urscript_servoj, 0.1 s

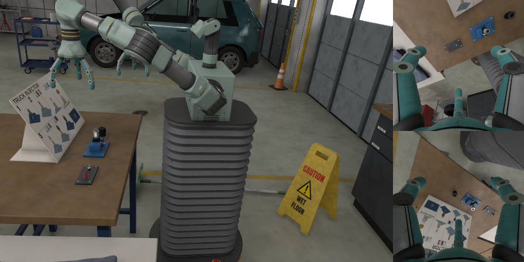R joints 116 32 -74 112 -108 137 127, 364 -125 319, 0 0 -100, 0 100 0, 132, tips 0 -74 147, 64 37 147, -64 37 147. L joints 131 25 -116 61 -100 128 -104, 554 227 361, 0 0 -100, 0 -100 0, 132, tips 0 74 147, 64 -37 147, -64 -37 147. Torso joints 343. Base. Camera 288 1360 711, -15 -89 -42, -99 13 8
servoj([2.0283, 0.5583, -1.2863, 1.9586, -1.8906, 2.3902, 2.2124]) # right
rq_move(19) # right
set_thumb([0.000, -0.074, 0.147]) # right
set_index([0.064, 0.037, 0.147]) # right
set_middle([-0.064, 0.037, 0.147]) # right
servoj([2.2928, 0.4311, -2.0321, 1.0655, -1.7518, 2.2362, -1.8209]) # left
rq_move(18) # left
set_thumb([0.000, 0.074, 0.147]) # left
set_index([0.064, -0.037, 0.147]) # left
set_middle([-0.064, -0.037, 0.147]) # left
set_torso([0.343])
set_base([0.000, 0.000, 0.0000])

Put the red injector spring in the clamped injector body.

servoj([1.9942, 0.6797, -1.3278, 2.0250, -1.9117, 2.3581, 2.0995]) # right
rq_move(47) # right
set_thumb([0.000, -0.066, 0.146]) # right
set_index([0.055, 0.032, 0.146]) # right
set_middle([-0.055, 0.032, 0.146]) # right
servoj([2.3646, 0.3318, -2.1379, 0.8630, -1.7554, 2.3918, -2.0495]) # left
rq_move(47) # left
set_thumb([0.000, 0.066, 0.147]) # left
set_index([0.055, -0.032, 0.147]) # left
set_middle([-0.055, -0.032, 0.147]) # left
